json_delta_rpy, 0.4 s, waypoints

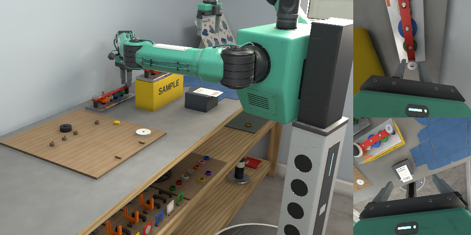R 488 -113 1184, 0 0 -100, 0 -100 0, 110. L 781 118 928, 0 -1 -100, 100 -6 0, 35. Base. Camera -630 1278 1496, 63 -68 -38, -72 -69 3

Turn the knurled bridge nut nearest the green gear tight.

{"right": {"position": {"x": -0.1, "y": 0.1, "z": 0.1}, "rotation": {"roll": 0.0, "pitch": -0.1, "yaw": 0.0}}, "left": {"position": {"x": 0.5, "y": 0.3, "z": 0.0}, "rotation": {"roll": 0.0, "pitch": 0.5, "yaw": 27.3}, "grip": 0.00}, "base": {"forward": 0.0, "left": 0.1, "turn_left": 0.0}}
